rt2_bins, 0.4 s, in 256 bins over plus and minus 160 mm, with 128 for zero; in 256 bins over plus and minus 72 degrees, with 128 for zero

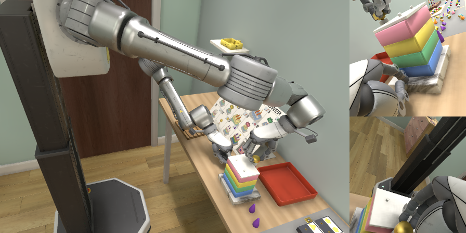R 588 -396 968, 0 -1 -100, -91 42 0, 20, tips 16 32 134, 26 68 134, 6 69 134, -11 45 62. L 536 -274 816, -1 -27 -96, -59 78 -21, 0, tips 27 -85 102, 31 -119 130, 5 -44 71, -11 -41 63. Base. Camera 82 -842 1550, 30 76 -58, 94 -33 6

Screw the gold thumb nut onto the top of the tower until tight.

0 129 128 128 128 127 50 240 128 124 130 128 130 128 128 130 129 128 129 127 128 128 128 128 128 128 255 128 128 128 128 129 128 128 128 128 128 128 128 128 128 128
